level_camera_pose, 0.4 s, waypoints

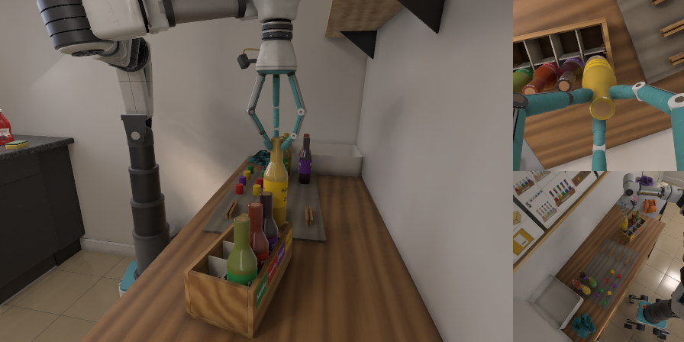R 43 127 588, 2 100 1, 89 -2 45, 20, tips 0 -13 198, 16 10 199, -15 10 199. Base. Camera 427, 0 30 95, 100 -1 0
R511532397502600501589498545020t500500500i500500500m500500500 B500500500

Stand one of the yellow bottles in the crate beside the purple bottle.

R511544397503600502589497545024t500523491i462483481m536483483
